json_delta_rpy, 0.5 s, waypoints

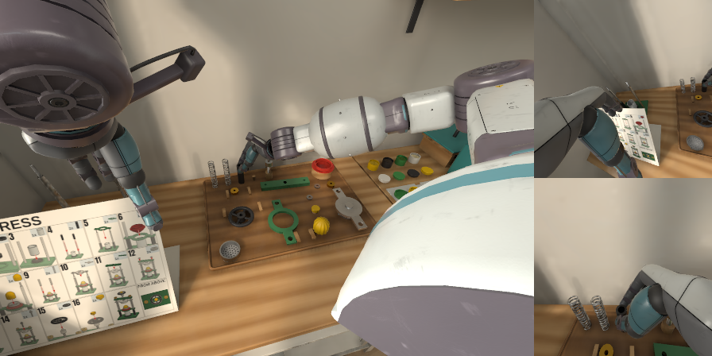R 677 -549 89, 44 36 -82, 64 -77 0, 5, tips 20 39 152, 24 76 155, 9 53 85. L 499 -132 385, 0 0 -100, -100 1 0, 119, tips 22 14 152, 30 -130 154, 6 -130 154. Base. Head -52 42. Camera 181 -66 638, 46 -59 -66, -79 -62 0

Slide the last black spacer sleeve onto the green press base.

{"right": {"position": {"x": -0.3, "y": 0.4, "z": 22.7}, "grip": 0.00, "thumb": {"thumb_x": 2.8, "thumb_y": 16.3, "thumb_z": -4.7}, "index": {"index_x": 2.6, "index_y": -16.5, "index_z": -5.7}, "middle": {"middle_x": 0.0, "middle_y": 1.1, "middle_z": -5.4}}, "base": {"forward": -0.1, "left": -0.1, "turn_left": 0.0}}
